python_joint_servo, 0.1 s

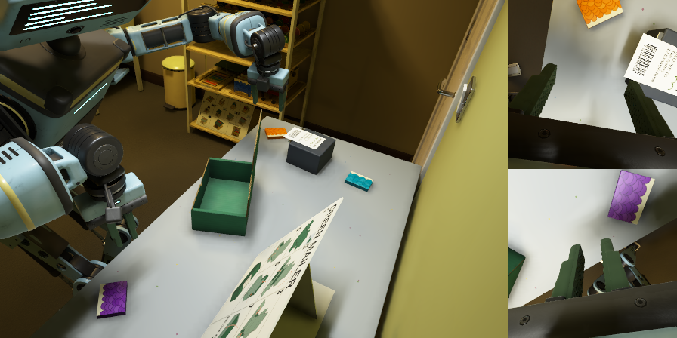R joints 150 76 -104 134 -80 91 -79, 381 -322 140, 10 1 -100, -68 -73 -8, 20. L joints 135 32 -92 81 -92 103 -61, 603 239 175, 8 22 -97, 95 -31 1, 76. Torso joints 337. Base. Camera 660 -774 705, -6 79 -62, 99 14 7
right.servo_j([2.614, 1.325, -1.814, 2.345, -1.402, 1.594, -1.372])
right.gripper.move(0.020)
left.servo_j([2.355, 0.564, -1.606, 1.415, -1.603, 1.800, -1.061])
left.gripper.move(0.076)
torso.move(0.337)
base.move(0.000, 0.000, 0.000)

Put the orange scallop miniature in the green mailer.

right.servo_j([2.612, 1.319, -1.816, 2.342, -1.403, 1.600, -1.364])
left.servo_j([2.328, 0.607, -1.580, 1.245, -1.563, 1.797, -0.960])
left.gripper.move(0.100)
